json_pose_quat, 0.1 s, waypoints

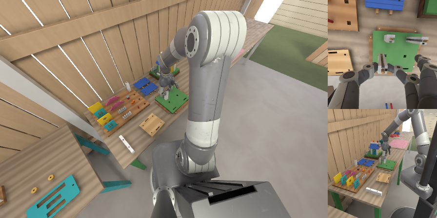R 564 9 169, 4 -5 -100, 56 -82 6, 16, tips 0 -21 175, 30 95 176, 0 18 176, -30 96 176. Base. Camera 7 142 813, 53 -11 -84, -20 -98 0
{"arm": {"position": [0.564, 0.009, 0.169], "rotation": [0.030, 0.955, 0.295, 0.014], "gripper": 0.016, "thumb": [0.000, -0.021, 0.175], "index": [0.030, 0.095, 0.176], "middle": [0.000, 0.018, 0.176], "ring": [-0.030, 0.096, 0.176]}, "base": [0.000, 0.000, 0.000]}

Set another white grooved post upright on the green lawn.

{"arm": {"position": [0.565, -0.019, 0.144], "rotation": [0.031, 0.956, 0.291, 0.010], "gripper": 0.002, "thumb": [0.000, 0.006, 0.162], "index": [0.030, 0.095, 0.177], "middle": [0.000, -0.020, 0.156], "ring": [-0.030, 0.095, 0.176]}}
